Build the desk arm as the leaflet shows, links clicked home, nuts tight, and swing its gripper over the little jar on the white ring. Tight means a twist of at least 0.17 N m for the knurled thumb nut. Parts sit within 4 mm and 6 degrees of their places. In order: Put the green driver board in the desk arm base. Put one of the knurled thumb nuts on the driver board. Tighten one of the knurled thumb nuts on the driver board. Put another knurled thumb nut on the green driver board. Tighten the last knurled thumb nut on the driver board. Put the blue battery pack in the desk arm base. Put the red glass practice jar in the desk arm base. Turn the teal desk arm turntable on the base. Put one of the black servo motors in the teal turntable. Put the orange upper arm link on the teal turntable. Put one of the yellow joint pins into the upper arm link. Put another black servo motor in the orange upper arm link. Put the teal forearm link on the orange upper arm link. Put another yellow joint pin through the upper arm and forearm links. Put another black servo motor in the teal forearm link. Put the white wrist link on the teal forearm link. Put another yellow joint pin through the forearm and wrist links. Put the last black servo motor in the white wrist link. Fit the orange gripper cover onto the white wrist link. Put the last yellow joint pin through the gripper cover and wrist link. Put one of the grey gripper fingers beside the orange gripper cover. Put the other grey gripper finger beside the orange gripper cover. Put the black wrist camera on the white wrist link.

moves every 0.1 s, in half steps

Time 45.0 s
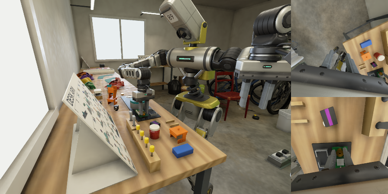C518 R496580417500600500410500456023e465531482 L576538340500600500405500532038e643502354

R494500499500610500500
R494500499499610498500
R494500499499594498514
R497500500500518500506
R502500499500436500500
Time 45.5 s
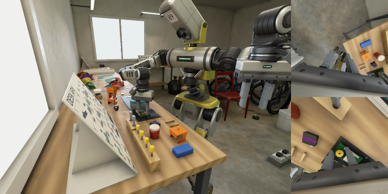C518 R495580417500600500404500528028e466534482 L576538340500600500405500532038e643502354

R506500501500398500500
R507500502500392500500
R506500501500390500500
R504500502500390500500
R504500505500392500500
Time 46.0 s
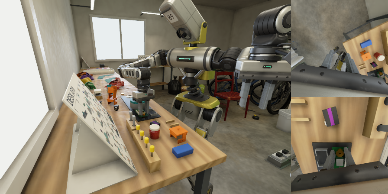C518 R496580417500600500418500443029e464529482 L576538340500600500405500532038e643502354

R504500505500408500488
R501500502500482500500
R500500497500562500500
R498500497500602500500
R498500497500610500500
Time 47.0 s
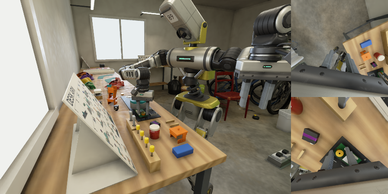C518 R495580417500600500405500531038e465534482 L576538340500600500405500532038e643502354

R503500500500436500500
R506498501500398500500
R506500501500392500500
R504500502500392500500
R505500504500392500500
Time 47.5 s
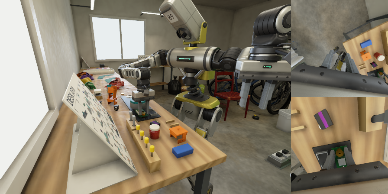C518 R496580417500600500413500452029e464530482 L576538340500600500405500532038e643502354

R505500504500392500500
R502500503500406500488
R500500500500482500500
R499500498500564500500
R498500497500602500500
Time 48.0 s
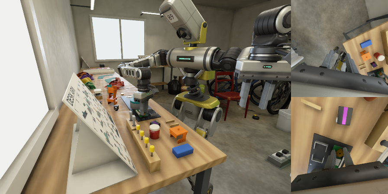C518 R496580417500600500435500424023e464528482 L576538340500600500405500532038e643502354

R496500498500608500500
R496500498500608500500
R494500499500608500500
R494500499499610498500
R494500502499596498514
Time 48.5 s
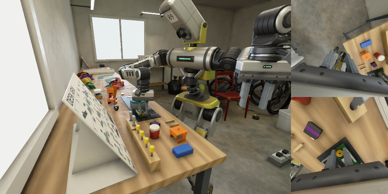C518 R495580417500600500401500516023e465533482 L576538340500600500405500532038e643502354

R498500501500520500506
R502500499500440500500
R506500498500404500500
R506500501500398500500
R506500501500396500500
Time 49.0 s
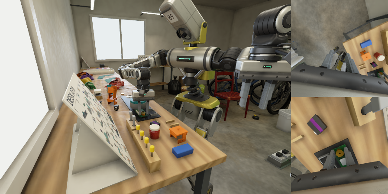C518 R496580417500600500403500474029e464531482 L576538340500600500405500532038e643502354

R504500502500396500500
R504500505501398502500
R504500505500406500500
R502500503500440500500
R500498500500478500500
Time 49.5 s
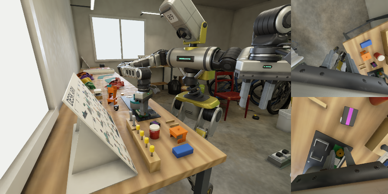C518 R497580418500600500454500411029e463527482 L576538340500600500405500532038e643502354

hold
R500500500
R500500500500508500488
R499500498500544500500
R498500497500582500500
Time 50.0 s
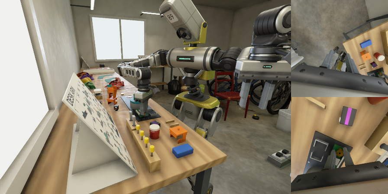C518 R496579417500600500444500417024e464527482 L576538340500600500405500532038e643502354

R498500497500600500500e507522499
R496500498500602500500
R496500498499602498500
R494500499499604498504
R494500499500604497500
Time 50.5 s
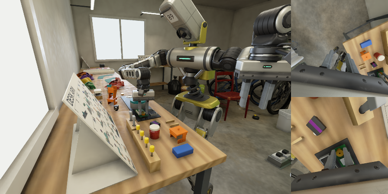C518 R495580417500600500400500498024e465533482 L576538340500600500405500532038e643502354

R496500501502588499515
R497500500500514500506
R503500500498434501500
R506500501498398501500
R506500501500392500500
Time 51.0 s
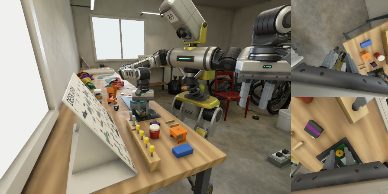C518 R495580417500600500400500490030e465532482 L576538340500600500405500532038e643502354

R506500501501392502500
R504500502500390500500
R505500504500390500500
R504500505500406500488
R501500502500482500500
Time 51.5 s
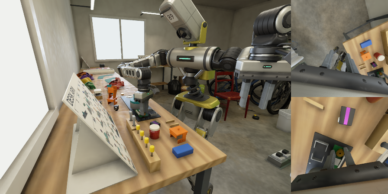C518 R497580417500600500453500412024e464528482 L576538340500600500405500532038e643502354

R499500498500564500500
R496500498500602500500
R496500498502610499493
R494500499502610499504
R494500499500610500500
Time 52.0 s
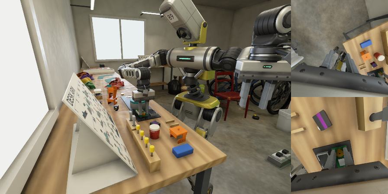C518 R496580417500600500403500475024e465531482 L576538340500600500405500532038e643502354

R493500501500610500500
R494500502500594500515
R498500501500518500505
R504500499500436500500
R506500498500398500500
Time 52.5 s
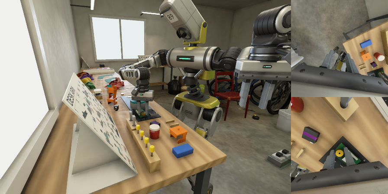C518 R495580417500600500402500521029e465533482 L576538340500600500405500532038e643502354

R506500501500390500500
R504500502500390500500
R505500504500392500500
R504500505500392500500
R502498503498406501488
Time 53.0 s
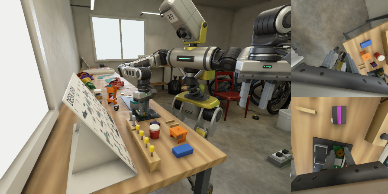C518 R496580418500600500439500421029e464528482 L576538340500600500405500532038e643502354

R500500500500482500500
R499500498502564499500
R498500497500602500500
R498500497500608500500
R496500498499610498500
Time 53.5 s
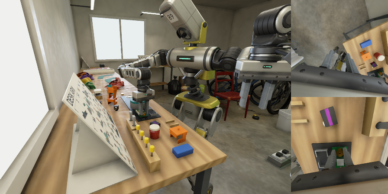C518 R496580417500600500415500447023e464530481 L576538340500600500405500532038e643502354

R494500499499610498500
R494500499500608500500
R494500499502594499514
R498500501500520500506
R502500503500438500500
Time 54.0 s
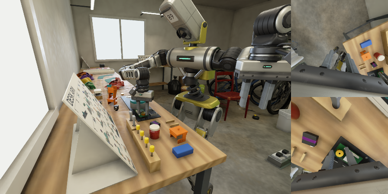C518 R495580417500600500406500533035e465533482 L576538340500600500405500532038e643502354

R504498505500398500500
R504500505500390500500
R501500504498390501500
R499500506500400500500
R498500504500438500500
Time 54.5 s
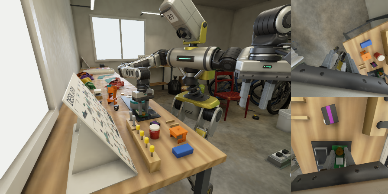C518 R495580418500600500422500437029e464529483 L576538340500600500405500532038e643502354

R500500500500478500500
hold
R500500500
hold
hold
R500500500500500500471
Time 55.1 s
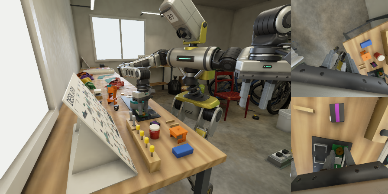C518 R495580418500600500429500430029e463528483 L576538340500600500405500532038e643502354

hold
hold
hold
R501500502500512500500
R501500502500536500500
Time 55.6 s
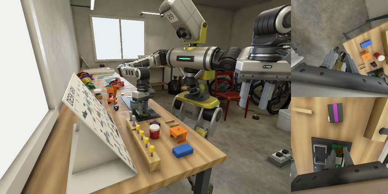C518 R495580418500600500424500435024e463528483 L576538340500600500405500532038e643502354

R501500502500558500500
R500500500502576499500
R500500500502580499500
R500500500500574500500
R500500500500554500500
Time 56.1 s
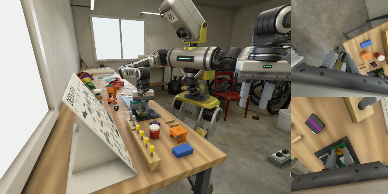C518 R495580418500600500400500494023e464531483 L576538340500600500405500532038e643502354

R500500500500526500500
hold
hold
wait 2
R500500500500502500515
R500500500500502500507
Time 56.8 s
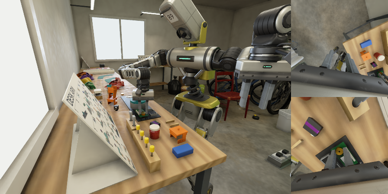C518 R495580418500600500400500501036e465532483 L576538340500600500405500532038e643502354

hold
hold
R498486501500502500500
R498460504
R492436516500506500500
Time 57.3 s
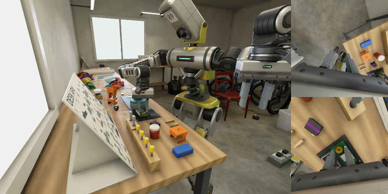C518 R495576419500600500400500502030e464530483 L576538340500600500405500532038e643502354

R484424538500512500500e477448533
R472426562500516500500e471432563
R462440585500518500500e476438590
R457456602500520500517e486460615
R455468608502522499500
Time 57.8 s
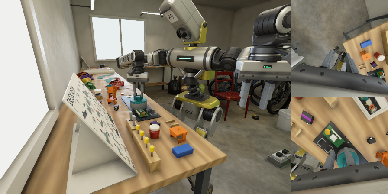C518 R487558437500600499401500517030e458516502 L576538340500600500405500532038e643502354

R452478611502522499500
R450486612502522499500
R451492614502524499500
R451496614502524499500
R450500612503524500500
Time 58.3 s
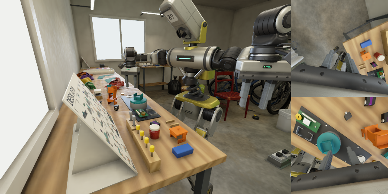C518 R474554468501600499408501538047e467512539 L576538340500600500405500532038e643502354

R452502611501524502500
R452506611500524500500
R450508612500524500500
R452514611501524502500e584480569
R453520610501524502500
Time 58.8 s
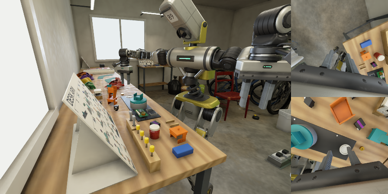C518 R461556498500600500419500558047e490505564 L576538340500600500405500532038e643502354

R454530607500522500500
R454542604502520499500
R460556589503518500500
R470572566501516502500
R480574543501512502500
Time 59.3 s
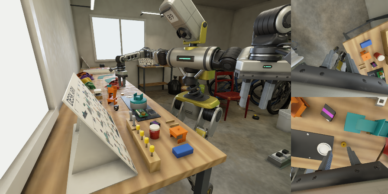C518 R451567522501600500430501571047e503501571 L576538340500600500405500532038e643502354

R490562520500506500500
R498540504
R500518500501502502500
hold
hold
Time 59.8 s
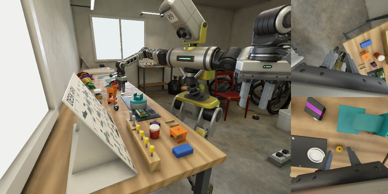C518 R449579526500600500434500575047e501501570 L576538340500600500405500532038e643502354

hold
hold
R501512502
R503526500e497508500
R503528500
R501522502
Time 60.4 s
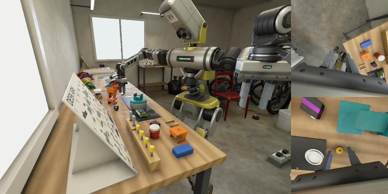C518 R449583526500600500434500575047e500502570 L576538340500600500405500532038e643502354

R501512502
hold
hold
R500500500500500500460
R500502500500500500460
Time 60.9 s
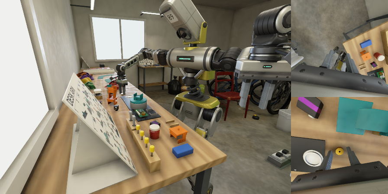C518 R450585526500600500434500575029e500502570 L576538340500600500405500532038e643502354

R500502500500500500471
hold
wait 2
R502474499500494500500
R504446492500488500500
R510424474500478500500
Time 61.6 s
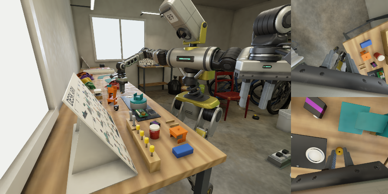C518 R450579526500600500430500572023e502501570 L576538340500600500405500532038e643502354

R520414454499468498500
R532422430499458498500
R538438409500450500500
R544454397500446500500
R546464393502444499500
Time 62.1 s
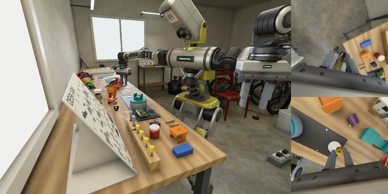C518 R459560506500600500407500538023e496503567 L576538340500600500405500532038e643502354

R546470393499442498500
R547476390499440498500
R548482389500440500500e409528416
R548488389500440500500e412520399
R547492390500440500500
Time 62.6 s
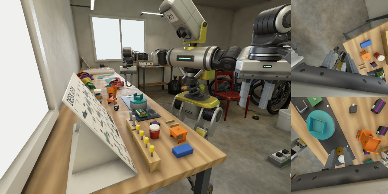C518 R471554476500600500402500482023e472510547 L576538340500600500405500532038e643502354

R548496389500440500500
R548504389499442498500
R549512391499444498500
R547528395499446498500
R542544404498450501500e489524392
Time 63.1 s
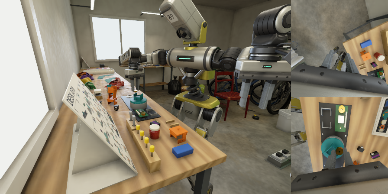C518 R484557446500600501425501433023e459516511 L576538340500600500405500532038e643502354

R531564425498458501500e498524423
R522576450497468500500e506536452
R510572474499478498500e507536479
R504556492499488498500
R500530500
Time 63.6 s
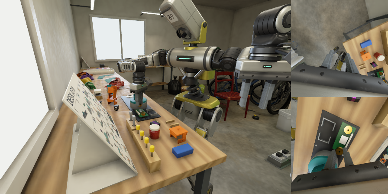C518 R490574434500600501446501416023e460524499 L576538340500600500405500532038e643502354

R498510501
hold
hold
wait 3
R498500501
R498500504
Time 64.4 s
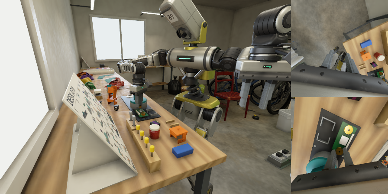C518 R489575434500600500446500416023e460524500 L576538340500600500405500532038e643502354

R498502504
R498506504
R498508501
R500508500
R500508500
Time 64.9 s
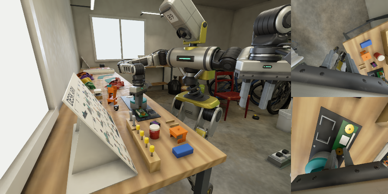C518 R489577435500600500446500416023e460525500 L576538340500600500405500532038e643502354

R500510500
R500510500
R500508500
R500506500
hold
hold
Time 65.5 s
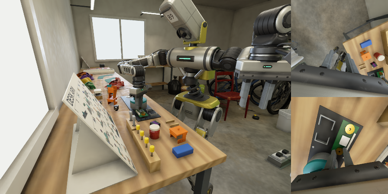C518 R489579435500600500446500416022e460526501 L576538340500600500405500532038e643502354

R500502500500546500504
R503502500500592500500
R503502500500610500500
R502502499500612500500
R502502499500612500500
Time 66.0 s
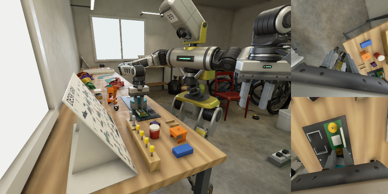C518 R489579435500600500406500465023e461529501 L576538340500600500405500532038e643502354

R500502500499598498515
R500502503500526500507
R499500506500448500500
R499500506500412500500
R495500504500404500500
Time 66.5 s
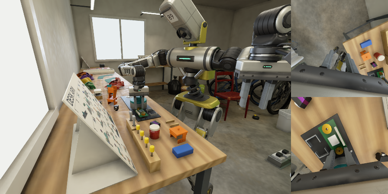C518 R489579435500600500402500478030e461529502 L576538340500600500405500532038e643502354

R494500502500404500500
R494500499500404500500
R496500498498404501500e496482498
R498500497500418500488
R500498497500490500500
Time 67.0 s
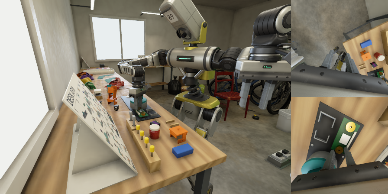C518 R488579435500600500454500411024e460525502 L576538340500600500405500532038e643502354

R502500503500566500500
R505500504500602500500
R505500504500610500493
R507500502499608498504
R506500501499608498500
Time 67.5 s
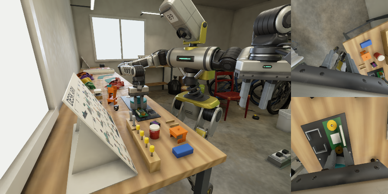C518 R489579436500600500403500475024e461529502 L576538340500600500405500532038e643502354

R507500499500608500500
R504500499502594499515
R502500499500518500505
R496500501500436500500
R494500502500398500500
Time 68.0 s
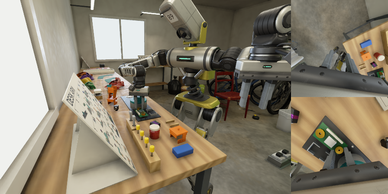C518 R489579436500600500401500511029e461530502 L576538340500600500405500532038e643502354

R494500499500392500500
R495500496500392500500e494480499
R495500496500392500500
R495500496500392500500
R498500497500406500488
